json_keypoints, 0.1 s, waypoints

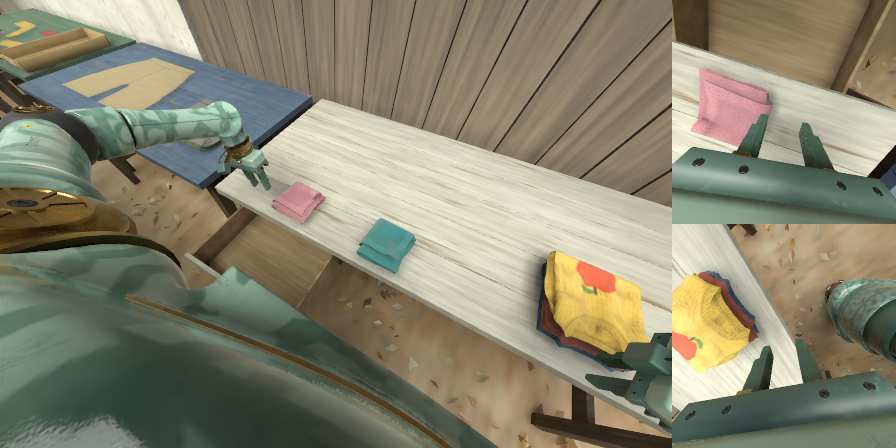R 355 -327 942, 14 1 -99, -95 27 -13, 32. L 422 505 857, 4 -16 -99, -6 99 -16, 45. Base. Head 32 56. Camera 122 38 1374, 47 30 -83, 53 -85 0
{"right": {"points": [338.3, -327.6, 1060.9, 380.0, -333.7, 945.6, 330.2, -319.8, 938.6]}, "left": {"points": [416.9, 523.5, 975.0, 419.8, 536.5, 851.4, 423.9, 472.9, 861.7]}, "base": [0.0, 0.0, 0.000], "head": [0.557, 0.977]}

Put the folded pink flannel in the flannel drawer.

{"right": {"points": [337.7, -327.2, 1060.8, 379.6, -333.7, 945.5, 329.8, -320.0, 938.4]}, "left": {"points": [435.9, 505.6, 995.0, 439.3, 510.2, 870.9, 431.7, 447.7, 885.1]}, "base": [-0.4, -0.6, 0.000], "head": [0.553, 0.977]}
